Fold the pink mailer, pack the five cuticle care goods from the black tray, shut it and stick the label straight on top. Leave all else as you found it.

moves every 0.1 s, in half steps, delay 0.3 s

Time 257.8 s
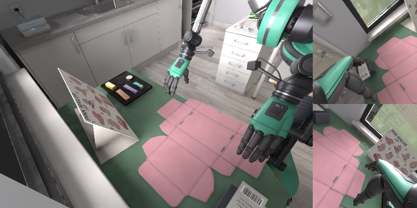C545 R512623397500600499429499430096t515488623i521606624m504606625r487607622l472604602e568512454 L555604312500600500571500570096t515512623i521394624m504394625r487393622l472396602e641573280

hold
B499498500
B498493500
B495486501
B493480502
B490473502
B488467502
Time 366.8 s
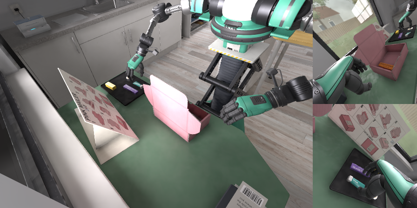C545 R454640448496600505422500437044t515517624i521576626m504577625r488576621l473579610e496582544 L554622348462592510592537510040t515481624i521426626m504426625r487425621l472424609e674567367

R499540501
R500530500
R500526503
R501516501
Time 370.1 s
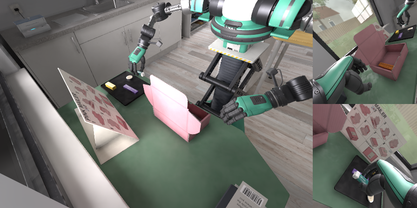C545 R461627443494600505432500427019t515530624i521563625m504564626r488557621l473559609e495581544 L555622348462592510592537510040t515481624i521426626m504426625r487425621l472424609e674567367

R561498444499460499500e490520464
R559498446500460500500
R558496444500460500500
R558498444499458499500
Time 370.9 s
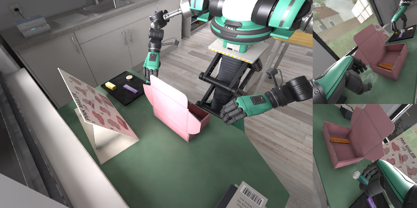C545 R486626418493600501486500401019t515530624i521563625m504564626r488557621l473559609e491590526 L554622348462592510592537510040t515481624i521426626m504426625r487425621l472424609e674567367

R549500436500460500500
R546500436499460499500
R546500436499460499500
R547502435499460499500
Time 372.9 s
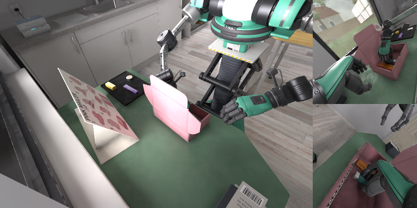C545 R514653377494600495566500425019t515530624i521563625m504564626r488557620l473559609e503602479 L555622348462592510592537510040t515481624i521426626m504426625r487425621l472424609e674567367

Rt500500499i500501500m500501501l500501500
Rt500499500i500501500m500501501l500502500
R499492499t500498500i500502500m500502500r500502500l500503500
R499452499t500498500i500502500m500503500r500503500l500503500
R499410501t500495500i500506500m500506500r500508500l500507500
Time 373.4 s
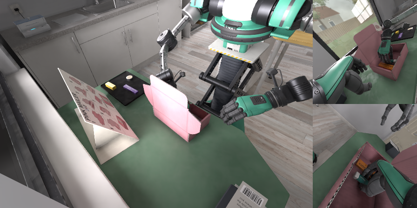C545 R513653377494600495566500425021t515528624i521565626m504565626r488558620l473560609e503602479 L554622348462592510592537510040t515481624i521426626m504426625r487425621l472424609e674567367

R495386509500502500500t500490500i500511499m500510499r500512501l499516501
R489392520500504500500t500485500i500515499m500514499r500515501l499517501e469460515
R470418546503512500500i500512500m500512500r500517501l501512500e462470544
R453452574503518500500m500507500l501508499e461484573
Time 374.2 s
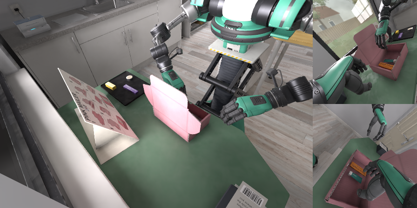C545 R506627388494600497559501419057t515511624i522583626m504583625r488582622l473584609e494594488 L554622348462592511592537511040t515481624i521426626m504426625r487425621l472424609e674567367

R435498595504524501500
R434502594504526501500
R428506591504524501500
R423512587503524500500
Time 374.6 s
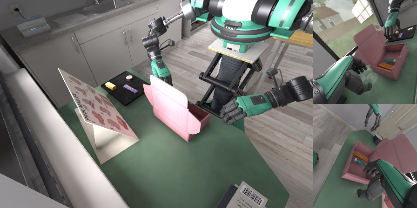C545 R493626408493600500544503410058t515510624i522583626m504584625r488584622l473586609e490592509 L554622348462592510592537510040t515481624i521426626m504426625r487425621l472424609e674567367

R420518582503524500500e509470575
R420522579504524501500
R418522579504524501500
R418522579504524501500
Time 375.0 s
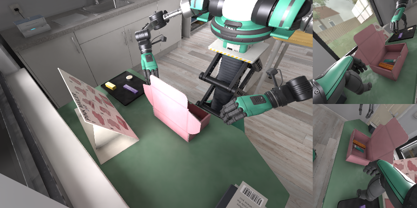C545 R479628427493600503528505404058t515510624i522583626m504584625r488584622l473586609e491588527 L554622348462592510592537510040t515481624i521426626m504426625r487425621l472424609e674567367

R418522579504524501500
R418522579504524501500
R418522579504526501500
R418522579504526501500
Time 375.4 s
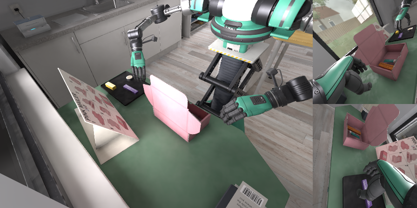C545 R462632443493600506511507401058t515510624i522583626m504584625r488584622l473586609e493583539 L554622348462592510592537510040t515481624i521426626m504426625r487425621l472424609e674567367

R418520579503524503500
R423520573503522503500
R451512547501514501500
R482506519
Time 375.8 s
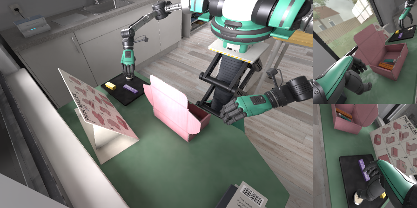C545 R445637459495599510493510401058t515510624i522583626m504584625r488584622l473586609e496579546 L554622348462592510592537510040t515481624i521426626m504426625r487425621l472424609e674567367

hold
hold
hold
hold
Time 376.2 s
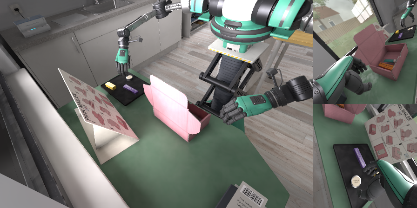C545 R437640468495599511485510402058t515510624i522583626m504584625r488584622l473586609e497578548 L554622348462592510592537510040t515481624i521426626m504426625r487425621l472424609e674567367

hold
R501498499
hold
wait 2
R501530501
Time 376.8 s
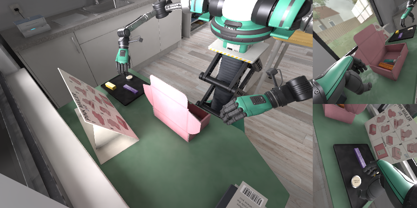C545 R437639468495599511485510402058t515510624i522583626m504584625r488584622l473586609e497578548 L554622348462592510592537510040t515481624i521426626m504426625r487425621l472424609e674567367

R501556501
R501560501
R499540501
R500530500
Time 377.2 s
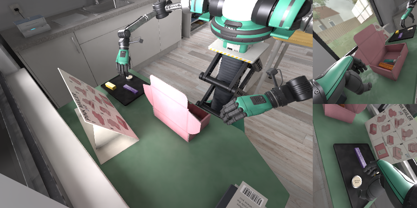C545 R437643468495599511485510402058t515510624i522583626m504584625r488584622l473586609e497578547 L555622348462592510592537510040t515481624i521426626m504426625r487425621l472424609e674567367

R501526501e498504496
R501516501e497498497
R499506501
Ri499500500
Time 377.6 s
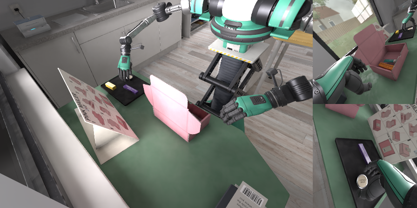C545 R437652468495599511485510402058t515510624i522583626m504584625r488584622l473586609e497582546 L554622348462592510592537510040t515481624i521426626m504426625r487425621l472424609e674567367

hold
Rt500504501i499497500m500497500r500497500l500496500
Rt500510501i500492500m500492500r500492500l500490500
Rt500512500i500488500m500488500r500488500l500488500
Rt500510500i500488500m500489500r500489500l500494500
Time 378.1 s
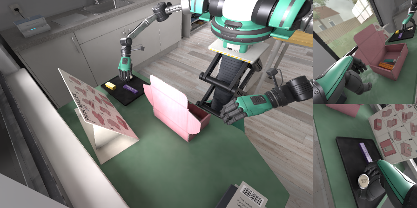C545 R437653468494599511485510402058t515511624i521583626m504583625r488584622l473585609e496582546 L555622348462592510592537510040t515481624i521426626m504426625r487425621l472424609e674567367

Rt500503499i500498499m500499499r500495500l500498500
Rt501509498i500498499m500499499
R500500500t501516496i500495498m500498498r500501500
Rm500496499
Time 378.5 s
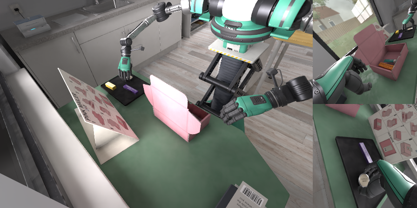C545 R437653468494599511485510402040t515519625i521574626m504574626r488571622l473574609e496582546 L554622348462592510592537510040t515481624i521426626m504426625r487425621l472424609e674567367

R500496500t501515497i499491499m500493499r500499500l500498500
R500482500m500492499r500498500
R500464500l500498500
R500438500t500512498i500492499m501494499
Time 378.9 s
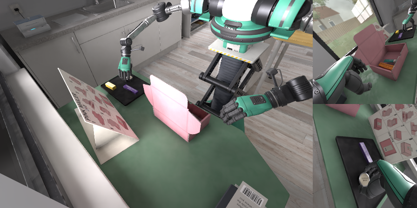C545 R437653468495599511485510402038t515523624i521575625m504576625r488571622l473574609e496582546 L554622348462592510592537510040t515481624i521426626m504426625r487425621l472424609e674567367

R500424500t500510498i500494499
R500442500
Ri500495499
hold
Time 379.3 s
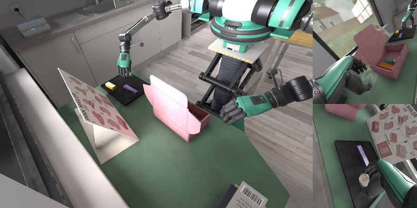C545 R437644468494599511485510402038t515522624i521575625m504575626r488569622l473572609e497579547 L554622348462592510592537510040t515481624i521426626m504426625r487425621l472424609e674567367

R500500500
R501492499
R503462497
R508432491500498500500
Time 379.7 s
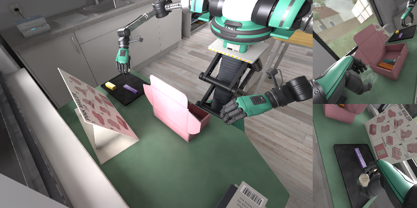C545 R437639468494599511485510402038t515521624i521575625m504575626r488569622l473572609e497577548 L554622348462592510592537510040t515481624i521426626m504426625r487425621l472424609e674567367

R533432468500490500500t500511498i499494499
R561454444500480500500i499495499
R577480427501474499500i500494499
R580492421501474499500t500510498i500495499
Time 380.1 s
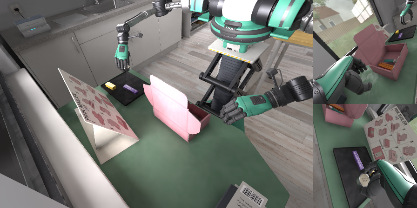C545 R440629465494599511487510401038t515521624i521575625m504575626r488569622l473572609e496575548 L554622348462592510592537510040t515481624i521426626m504426625r487425621l472424609e674567367

R584498420499472499500
R584498422499472499500e486522459
R582498421500472500500
R582498421500474500500
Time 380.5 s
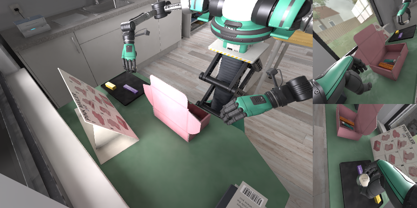C545 R453626452492599511503511401038t515521624i521574625m504575626r488569622l473572609e495578544 L554622348462592510592537510040t515481624i521426626m504426625r487425621l472424609e674567367

R582500421499474499500
R582498421499474499500
R582498421499472499500
R582498421500472500500
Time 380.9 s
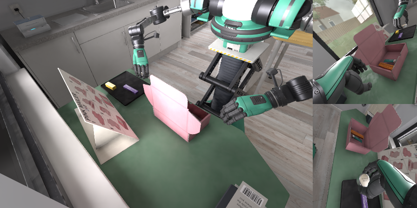C545 R470626435491599509522511403038t515521624i521574625m504575626r488569622l473572609e492583535 L554622348462592510592537510040t515481624i521426626m504426625r487425621l472424609e674567367

R582498421500472500500e493518420
R582500421500474500500e499514417
R580500421499474499500t500511498m500494498e504514414
R580502421497474500500e510514411
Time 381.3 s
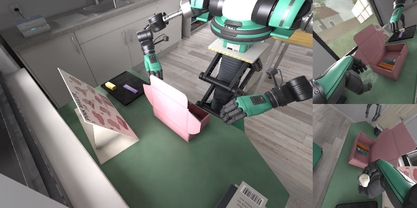C545 R487626419489599507541511409038t515521624i521574625m504575626r488569622l473572609e490589520 L554622348462592510592537510040t515481624i521426626m504426625r487425621l472424609e674567367

R577516424497474500500t500512498i500494499e516514413
R569532430500476500500t501514497i500493499m500494498
R544562448500484500500t501516497m500493498
R519588471497492500500
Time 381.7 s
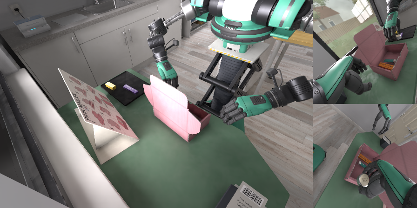C545 R503627402488599505557511419038t515521624i521574625m504575625r488569622l473572609e490592503 L554622348462592510592537510040t515481624i521426626m504426625r487425621l472424609e674567367

R502592489t501516497i499492499m500492498r500499500l500499500
R497578497
R496564499500500500500
R496550499t501513497i500493499m500493498
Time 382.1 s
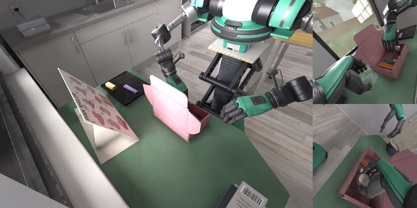C545 R511640393488599503565510425038t515522624i522574625m504575625r488569622l473572609e494597491 L555622348462592510592537511040t515481624i521426626m504426625r487425621l472424609e674567367

R499528499t500511498i500494499
hold
hold
Rm501494499
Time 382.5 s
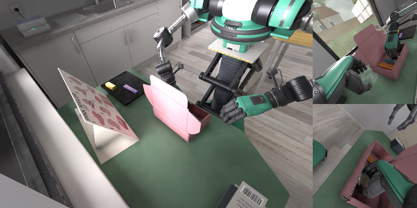C545 R510652392488599503565510425038t515522624i521574625m504574625r488569622l473571609e497602490 L554622348462592510592537510040t515481624i521426626m504426625r487425621l472424609e674567367

Rt500509498i500496499m501496499
Rt500503500i500499500m500498500
R500496500t500499500i500501500m499500500r500501500l500501500
Rt500499500i500501500m499501500r500502500l500502500
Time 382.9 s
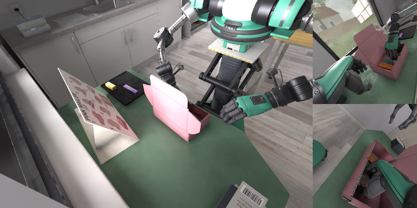C545 R510653392488599503565510425038t515521624i521574625m504575625r488569622l473571609e498602491 L554622348462592510592537510040t515481624i521426626m504426625r487425621l472424609e674567367

R499490501t500499500i500502500m500502500r500503500l500503500
R499456501t500498500i500503500m500503500r500503500l500503500
R499414501t500494500i500505500m500505500r500506500l500506500
R495390506500502500500t500495500i500503500m500503500r500509500l500509500
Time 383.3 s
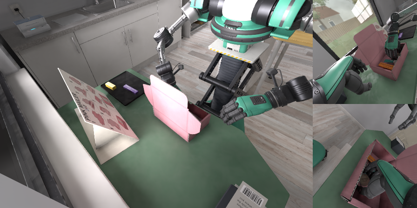C545 R510653392488599503565510425042t515519624i522576625m503576625r488570622l473572609e498602491 L554622348462592510592537510040t515481624i521426626m504426625r487425621l472424609e674567367

R486396517501508501500l500506500e475458509
R466422539500520500500m501500500l500503500
R444450563500530500500
R429476579501536499500
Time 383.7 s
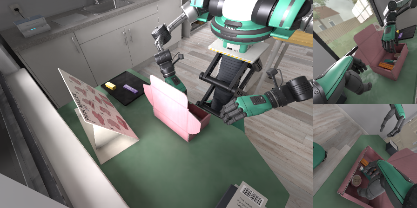C545 R509636393488599503564510424051t515514625i522580625m503580625r487578622l473581609e495598491 L554622348462592510592537510040t515481624i521426626m504426625r487425621l472424609e674567367

R426488582501538499500
R423498579501538499500
R420500573501538501500
R414506565501538501500
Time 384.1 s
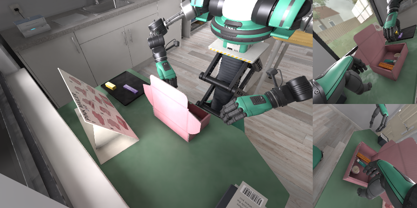C545 R498626406489599505547510412051t515514624i522580625m504580625r487580622l473582609e490592503 L554622348462592510592537510040t515481624i521426626m504426625r487425621l472424609e674567367

R408510554501540501500
R401514544501540499500e501482540
R396516537500538500500
R395518536501538501500
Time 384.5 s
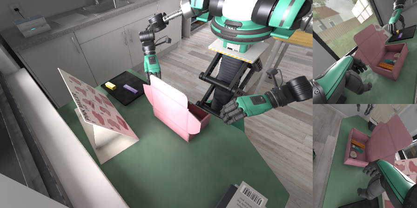C545 R481627421491599508522510403051t515514624i522580625m504580625r487580622l473582609e490590520 L554622348462592510592537510040t515481624i521426626m504426625r487425621l472424609e674567367

R396520537501538501500
R395518536499540501500
R395518536499540501500
R395518536501538501500
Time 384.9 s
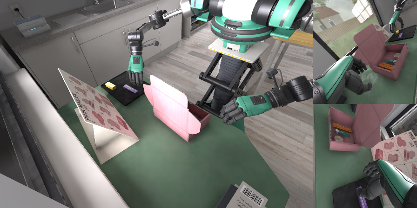C545 R461631429494599511494511401051t515514624i522580625m504580625r487580622l473582609e490587526 L554622348462592510592537510040t515481624i521426626m504426625r487425621l472424609e674567367

R398516536501538501500
R398516536500538503500
R395518536500540503500
R395518536500538503500
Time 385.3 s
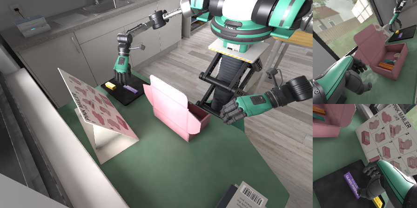C545 R439634436498599512467511406051t515514624i522580625m504580625r487580622l473582609e490587526 L554622348462592510592537510040t515481624i521426626m504426625r487425621l472424609e674567367

R403516533500536503500
R438510522500524503500
hold
R499498499
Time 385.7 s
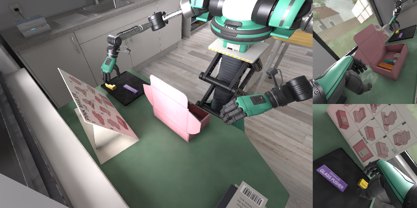C545 R418638444501599513443511418051t515514625i522580625m504580625r488580622l473582609e489587520 L554622348462592510592537510040t515481624i521426626m504426625r487425621l472424609e674567367

R501498499
R500504500t500503500i499497500m500497500r500497500l500496500
R499530499t500505500i499495500m500495500r500495500l500495500e500504494
R500554500t500502500i500499500m500499500e503512491
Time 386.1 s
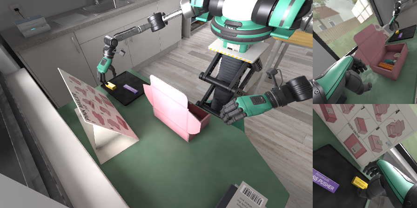C545 R413639446501599512437510423051t515514624i522580625m504580625r488580622l473582609e488587517 L554622348462592510592537510040t515481624i521426626m504426625r487425621l472424609e674567367

R500556500t500506499i500498500m500499500e504514490
R500540500t500502500i500498500m500498500e503512491
R500530500t500505500i500497500
R501526501t500499500i500499500
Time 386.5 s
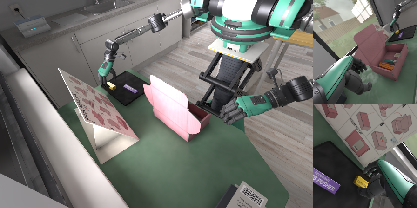C545 R413646446501599513437510423045t515517625i521577625m504577625r488576622l473577609e489588516 L554622348462592510592537510040t515481624i521426626m504426625r487425621l472424609e674567367

R500516500
R500506500
hold
hold
